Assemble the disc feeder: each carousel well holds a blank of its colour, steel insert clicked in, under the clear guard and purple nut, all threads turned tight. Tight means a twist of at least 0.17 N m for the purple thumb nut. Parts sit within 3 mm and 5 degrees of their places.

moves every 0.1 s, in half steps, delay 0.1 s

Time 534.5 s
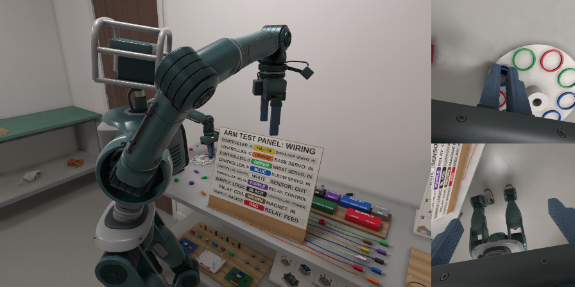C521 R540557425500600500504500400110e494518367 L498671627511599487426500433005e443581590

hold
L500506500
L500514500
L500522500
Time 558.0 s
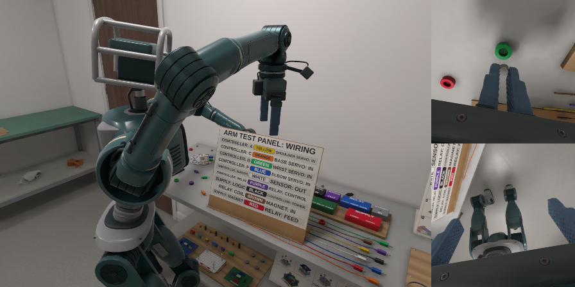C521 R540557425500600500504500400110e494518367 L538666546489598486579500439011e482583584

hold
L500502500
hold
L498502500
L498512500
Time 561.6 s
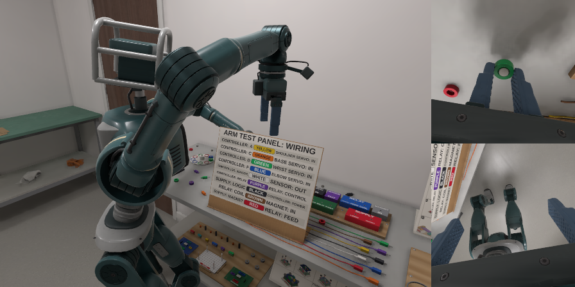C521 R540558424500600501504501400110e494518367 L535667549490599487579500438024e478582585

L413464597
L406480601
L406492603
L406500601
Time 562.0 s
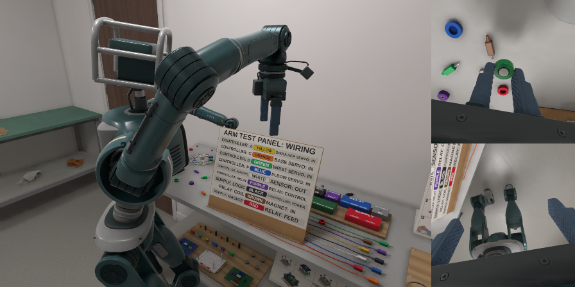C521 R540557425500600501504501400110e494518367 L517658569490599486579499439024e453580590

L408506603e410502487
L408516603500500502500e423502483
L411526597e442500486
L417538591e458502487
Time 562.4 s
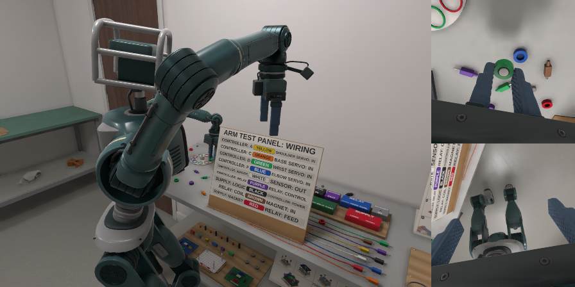C521 R540558424500600501504501400110e494518367 L498659591490598486579500439024e434580588

L429548580
L452546556
L473536531
L490520512
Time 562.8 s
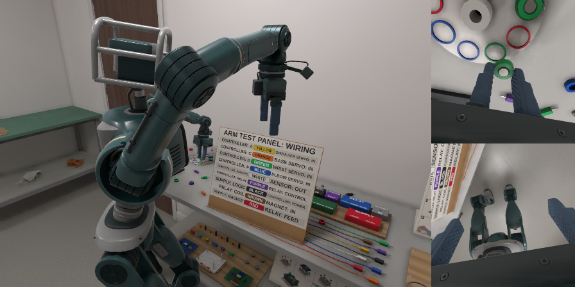C521 R540557425500600500504500400110e494518367 L483668607489598486579500439024e428580587

hold
hold
L500500500
L500502500
L500508500
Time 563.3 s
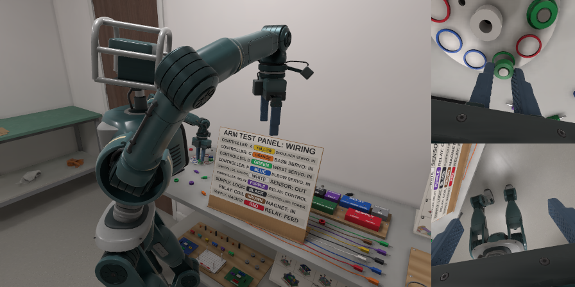C521 R540557425500600500504500400110e494518367 L481670609489598486579500438024e429580587

L498514500
L500514500
L500512500
L500508500
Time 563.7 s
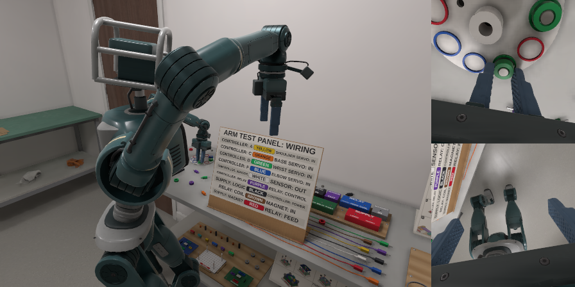C521 R540557425500600500504500400110e494518367 L481673609489598486579500438024e430580587

L500508500
hold
hold
hold
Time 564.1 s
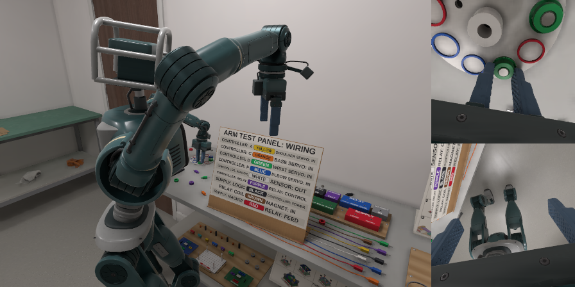C521 R540557424500600501504501400110e494518367 L481673609489598486579500438024e430580587

L500504500500500500510
L500502500
hold
L500496500
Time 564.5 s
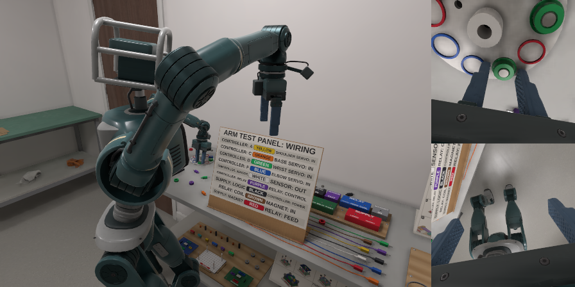C521 R540558425500600500504500400110e494518367 L481674609489598486579500438034e430580587

L500490500
L500486500
L496488496
L492492492
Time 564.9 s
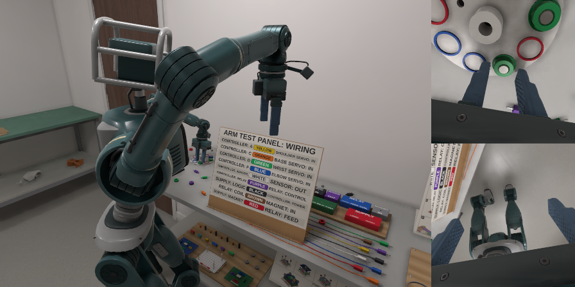C521 R540557425500600500504500400110e494518367 L481672609489598486579500438034e429580587

hold
L498498498
hold
L500500500500500500466
hold
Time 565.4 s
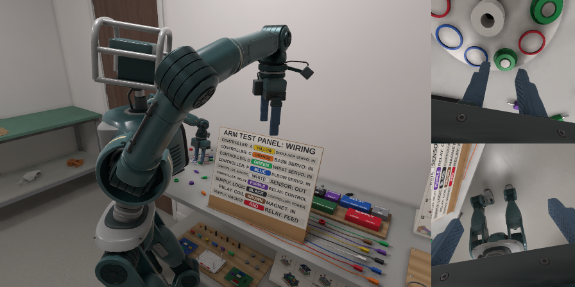C521 R540557425500600500504500400110e494518367 L480671608489598486579500438034e428580587

hold
hold
hold
hold
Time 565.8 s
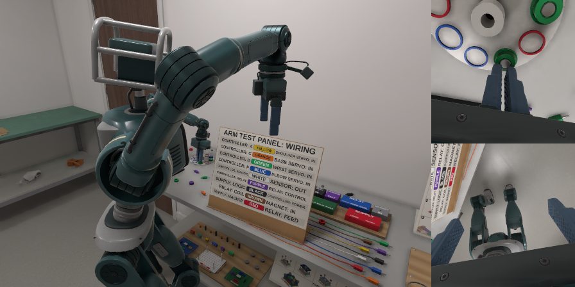C521 R540557425500600500504500400110e494518367 L480671608489598486579500438001e428580587

hold
hold
L500504500
L500510500
L500518500
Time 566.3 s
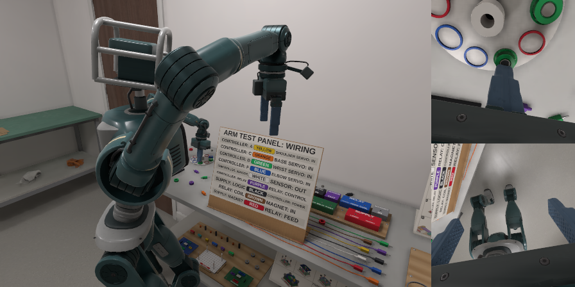C521 R540557425500600500504500400110e494518367 L480671608489598486579500438000e428580587

L500526500
L500522500
L498510500
L498504500e494506498
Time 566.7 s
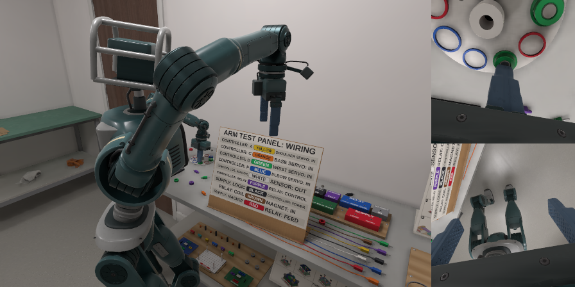C521 R540557424500600501504501400110e494518367 L480672608489599487579500439000e429579587

hold
hold
L500504500
hold
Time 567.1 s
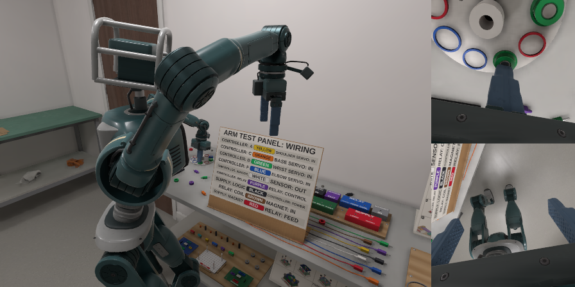C521 R540558424500600501504501400110e494518367 L480672607489599487579500438000e428580587

L500500500
L500494500
L500480502500500500527
L500460506498498500500
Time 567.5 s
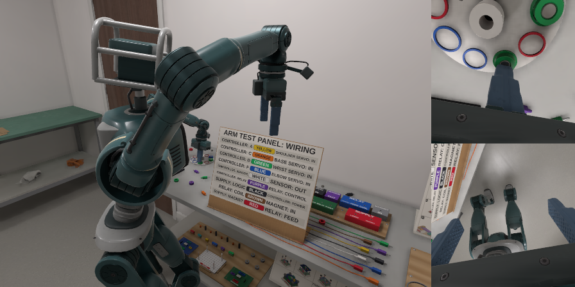C521 R540557425500600500504500400110e494518367 L480672608489598486579500438000e428580587

L503452534496488502500
L509456576490472506500
L512468606490460506500
L510480616496452502500
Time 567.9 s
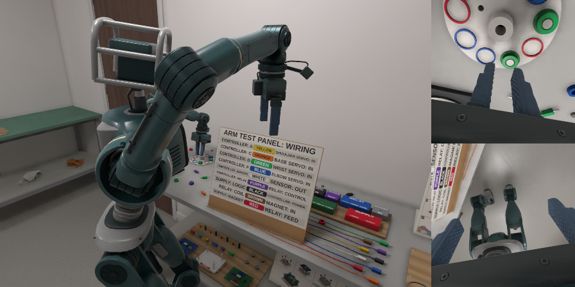C521 R540557424500600501504501400110e494518367 L481663615489598482584500446027e430579587

L502492616506450498500
L492498622520450497500
L482504625536452495500
L472510627552458496500
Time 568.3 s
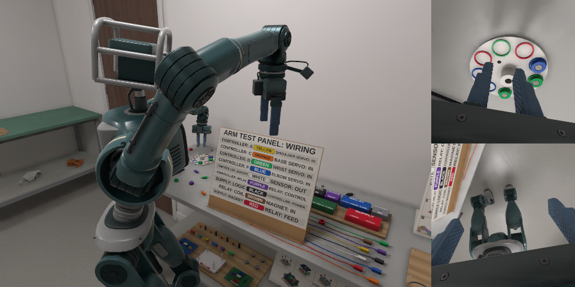C521 R540557425500600501504501400110e494518367 L482660640496598482598500479027e446580590

L468518621562468496500
L466524607572480500500e462502495
L475526583568492502500
L488524552550500500500
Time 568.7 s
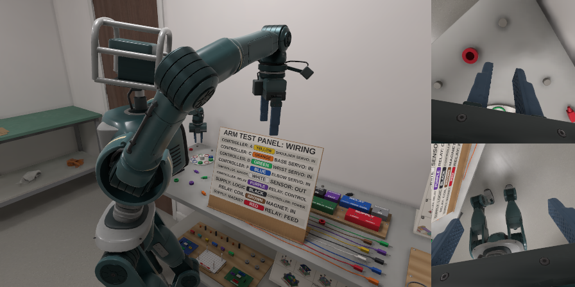C521 R540558424500600501504501400110e494518367 L475663665498597523600501503027e445581590

L493520528530502499500
L498512510
hold
L500502500502500500500
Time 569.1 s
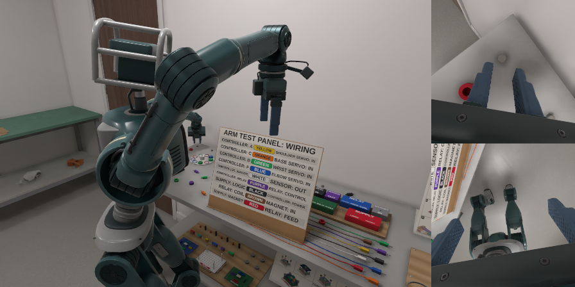C521 R540557425500600501504501400110e494518368 L473667672498589546600500503027e443580590

hold
hold
L497510516498500500500
L495518530
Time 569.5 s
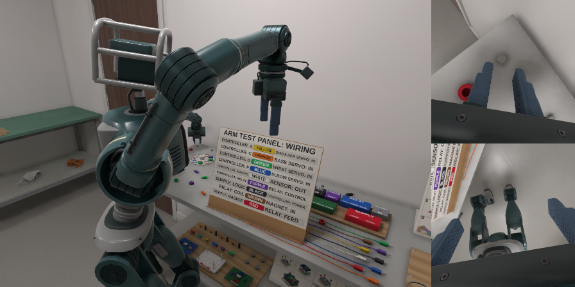C521 R540557425500600500504500400110e494518368 L473667672498588547600500503027e443580590

L497520532
L499520522
L502520512
L500522504
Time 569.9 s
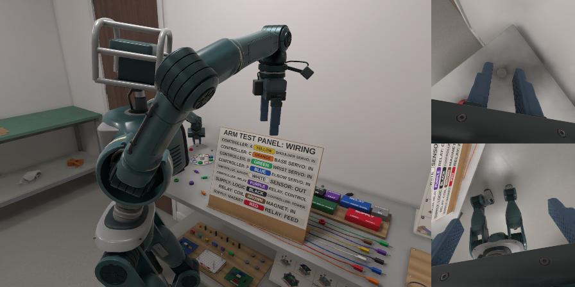C521 R540557425500600500504500400110e494518368 L473671678498589546600500503027e455584590

L500518500
L500512498500500500473
hold
L500502500
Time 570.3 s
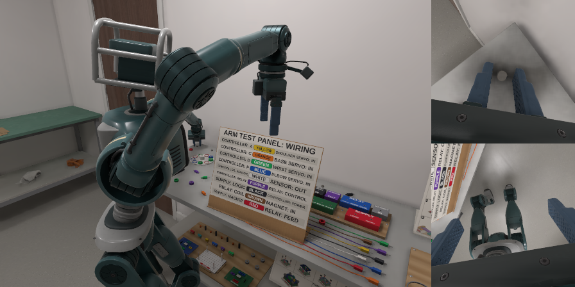C521 R540557425500600500504500400110e494518368 L473675678498588547600500503026e459588589

hold
hold
hold
L500498500
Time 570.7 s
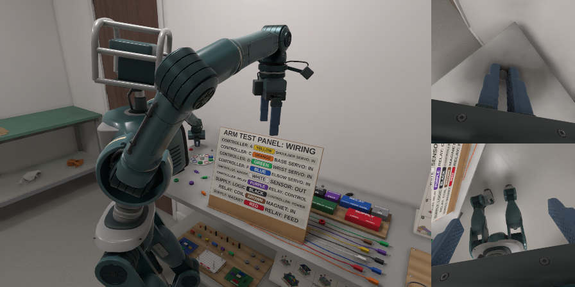C521 R540557424500600501504501400110e494518367 L473675678498588547600500503011e459588589

L500482496500504500500
L500464490496510500500
L507454462486530500500e418454505
Re500496498 L518454435478556503500e406454499
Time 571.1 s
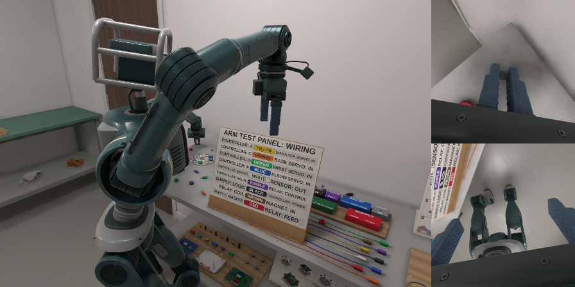C521 R540557425500600500504500400110e494518368 L473670677501590545600500498011e455584590

L529454417476572505500
L535458409476578509500
L541464401478576509500
L543474401482570511500
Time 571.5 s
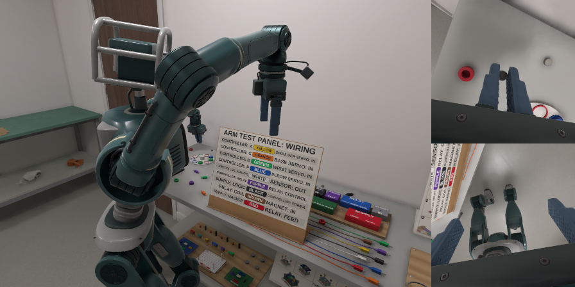C521 R540557424500600500504500400110e494518367 L479661659513596525587501450011e437576589

L550478398488568512500
L556482394490566510500
L564486392494562506500e486496496
L568488392498556502500
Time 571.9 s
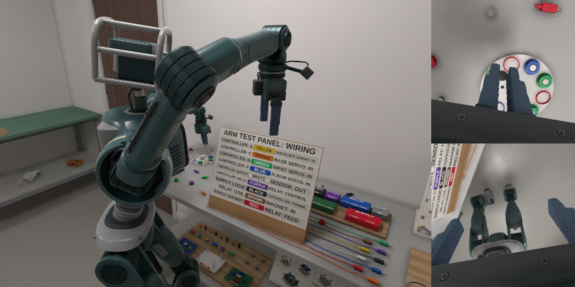C521 R540557424500600500504500400110e494518367 L490656638514598510554501416011e431573587

L574490390500552498500
L574494392500548496500
L576496395500546494500
L578496395500544492500
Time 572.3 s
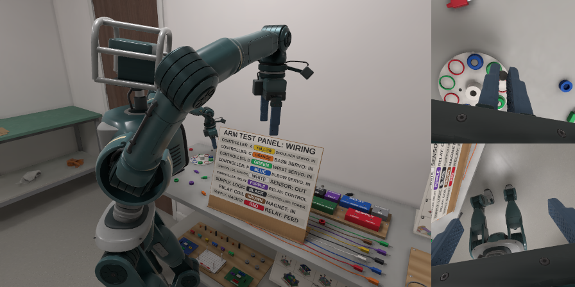C521 R540557424500600500504500400110e494518367 L505654616519598504519501402011e430572587

L578498395498544490500
L576498395498544490500
L574498396498544490500
L574500394498544492500
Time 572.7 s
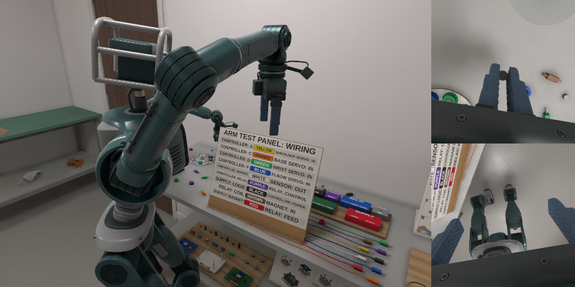C521 R540557425500600500504500400110e494518367 L522654593525597497486500401011e437574589

L572500394496546492500
L570500394496548492500
L568502394496548492500
L568504392496550494500
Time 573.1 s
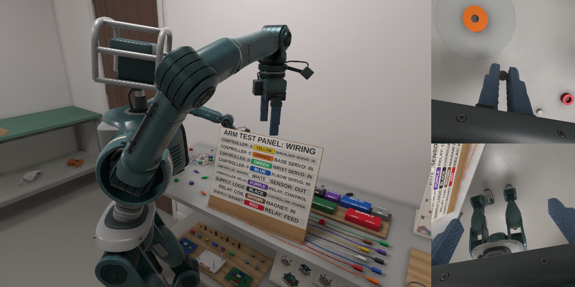C521 R540557425500600500504500400110e494518367 L537654571528595485453500411011e449578590

L568504392496552494500
L568506392496552494500e593522485
L564508394494552496500
L564510394494554496500
